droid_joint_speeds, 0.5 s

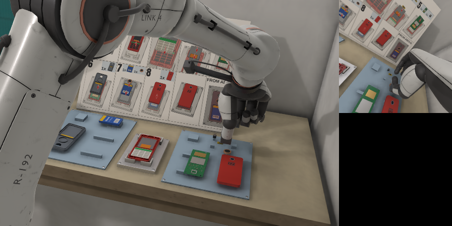R joints 31 22 90 17 42 -55, 684 -280 28, 2 0 -100, 100 -8 2, 1, tips 24 49 154, 26 81 156, 9 61 104, -14 57 93, -30 55 84. Torso joints 321. Base. Camera -205 -249 486, 90 11 -42, 17 -98 10

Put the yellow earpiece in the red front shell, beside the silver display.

[0.01, 0.01, 0.02, 0.05, -0.02, -0.06, 1.00, 0.000, -0.001, 0.004, 0.000, 0.008, 0.003, 0.000, 0.000, 0.007, 0.000, -0.001, 0.007, 0.000, -0.001, 0.006, 0.000, 0.000, 0.000, 0.000]
